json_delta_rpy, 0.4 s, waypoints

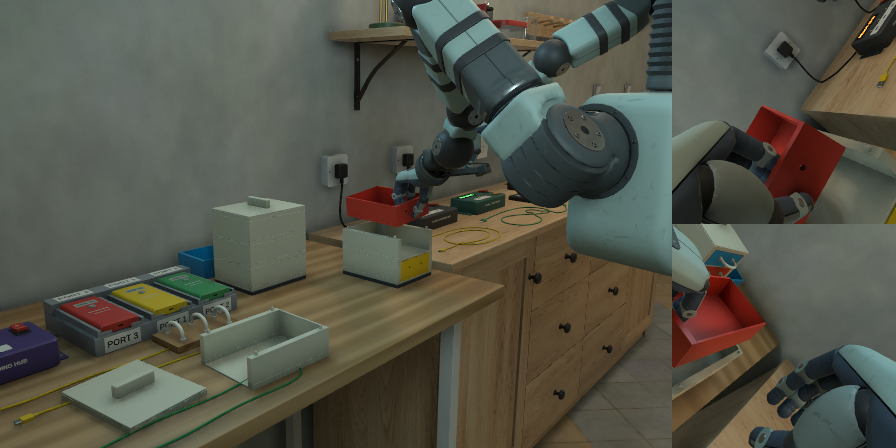R 509 -67 228, 15 5 -99, 91 39 15, 19, tips 13 23 104, 18 55 105, 3 55 105, -10 55 102. L 503 63 150, 29 -9 -95, -95 8 -30, 3, tips 13 -31 104, 17 -47 106, 3 -45 105, -11 -41 103. Base. Camera -392 850 399, 81 -55 -23, -56 -83 0

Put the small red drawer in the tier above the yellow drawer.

{"right": {"position": {"x": -0.3, "y": -0.5, "z": 0.1}, "thumb": {"thumb_x": 0.0, "thumb_y": -0.6, "thumb_z": 0.0}, "index": {"index_x": 0.0, "index_y": 0.3, "index_z": 0.1}, "middle": {"middle_x": 0.0, "middle_y": -0.5, "middle_z": -0.8}, "ring": {"ring_x": -0.5, "ring_y": -0.4, "ring_z": 0.0}}, "left": {"position": {"x": -3.3, "y": -12.0, "z": -6.0}, "rotation": {"roll": -0.5, "pitch": -0.6, "yaw": 4.8}, "grip": 0.00, "thumb": {"thumb_x": -1.6, "thumb_y": -9.1, "thumb_z": -3.0}, "index": {"index_x": -0.6, "index_y": 7.3, "index_z": -2.7}, "middle": {"middle_x": 0.2, "middle_y": 2.0, "middle_z": -1.0}, "ring": {"ring_x": 0.8, "ring_y": 3.3, "ring_z": -1.6}}, "base": {"forward": 0.1, "left": 0.1, "turn_left": 0.0}}
